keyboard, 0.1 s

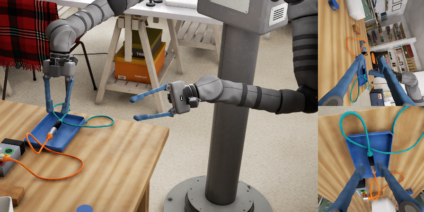R -313 858 1411, -6 95 -32, 98 -1 -20, 33. L -41 773 1289, -94 13 -32, -25 -89 38, 40. Camera 1689, 2 51 86, 100 -4 0

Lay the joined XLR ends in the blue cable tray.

R> f11 s2 x2
